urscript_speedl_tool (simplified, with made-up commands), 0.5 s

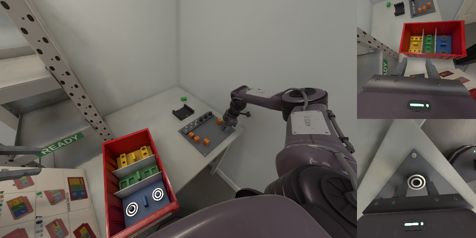R 323 630 541, -8 100 0, -7 0 -100, 45. L -388 309 147, 46 77 45, 46 23 -86, 50. Base. Head -24 45. Camera 645, 0 71 70, 100 0 0

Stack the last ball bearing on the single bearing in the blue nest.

right: speedl(in_tool([-0.021, 0.001, -0.133, 0.00, 0.00, 0.00]), a=5)
right: rq_move(173)
left: speedl(in_tool([0.001, 0.000, 0.000, 0.00, 0.00, 0.00]), a=5)
left: rq_move(140)
set_base([0.000, 0.000, 0.000])
set_head([0.00, 0.00])
